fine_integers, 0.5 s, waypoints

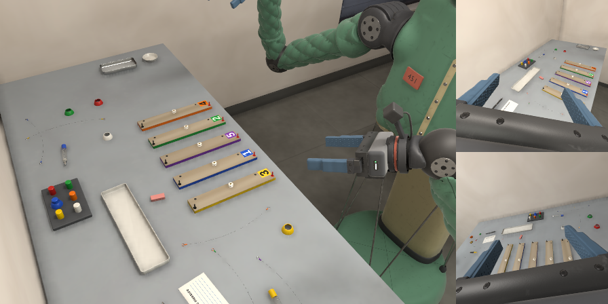R 494 -539 1250, 92 18 -35, 16 -98 -10, 110. L 673 143 1222, 54 -78 -31, -84 -48 -27, 110. Base. Camera 1143 563 1765, -39 -64 -67, -85 52 -1
49411,-53862,124982,-24462,-1120,-16839,11000,67329,14256,122194,18407,-13322,15571,11000,0,0,0

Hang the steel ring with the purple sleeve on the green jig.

49393,-53726,125087,-24469,-1131,-16848,11000,67323,14390,122214,18401,-13309,15579,11000,-3,-5118,-2
